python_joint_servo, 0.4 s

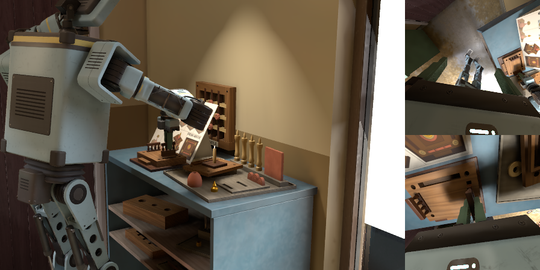R joints 64 38 -69 111 64 -97 86, 394 -168 96, 0 0 -100, -34 -94 0, 10. L joints 127 62 -85 118 116 -108 89, 334 293 422, 0 0 -100, 46 -89 0, 110. Torso joints 511. Base. Camera -1262 -1600 610, 78 59 -21, 60 -80 0
right.servo_j([1.115, 0.670, -1.205, 1.933, 1.114, -1.691, 1.497])
right.gripper.move(0.010)
left.servo_j([2.210, 1.083, -1.488, 2.063, 2.026, -1.893, 1.545])
left.gripper.move(0.110)
torso.move(0.511)
base.move(0.000, 0.000, 0.000)

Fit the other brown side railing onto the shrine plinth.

right.servo_j([1.109, 0.663, -1.212, 1.914, 1.095, -1.681, 1.495])
right.gripper.move(0.000)
